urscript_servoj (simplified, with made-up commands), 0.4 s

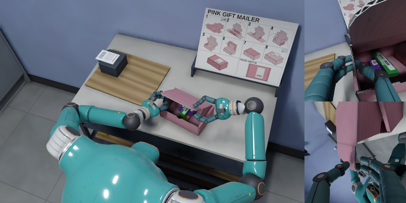R joints 52 36 -15 86 111 -91 161, 454 -67 1048, -24 88 -41, -54 -47 -69, 24, tips 0 -22 145, 12 19 147, -12 20 147. L joints 41 48 -55 131 -14 -76 151, 499 120 968, 95 -14 -29, -21 -95 -23, 0, tips 0 5 144, 12 -12 147, -12 -8 144. Torso joints 485. Base. Camera -239 -370 2129, 47 37 -80, 52 -85 -8
right: servoj([0.9042, 0.6262, -0.2668, 1.5089, 1.9327, -1.5863, 2.8151])
right: rq_move(206)
right: set_thumb([0.000, -0.022, 0.145])
right: set_index([0.012, 0.019, 0.147])
right: set_middle([-0.012, 0.020, 0.147])
left: servoj([0.7212, 0.8292, -0.9671, 2.2866, -0.2509, -1.3189, 2.6324])
left: rq_move(255)
left: set_thumb([0.000, 0.005, 0.144])
left: set_index([0.012, -0.012, 0.147])
left: set_middle([-0.012, -0.008, 0.144])
set_torso([0.485])
set_base([0.000, 0.000, 0.0000])

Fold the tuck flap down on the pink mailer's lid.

right: servoj([0.9204, 0.5993, -0.2885, 1.5107, 1.9117, -1.5607, 2.8308])
right: rq_move(234)
right: set_thumb([0.000, -0.015, 0.145])
right: set_index([0.012, 0.010, 0.147])
right: set_middle([-0.012, 0.012, 0.147])
left: servoj([0.7225, 0.8313, -0.9695, 2.2873, -0.2513, -1.3174, 2.6277])
left: set_thumb([0.000, -0.011, 0.135])
left: set_index([0.012, 0.016, 0.132])
left: set_middle([-0.012, -0.004, 0.143])
set_base([0.000, 0.000, 0.0003])
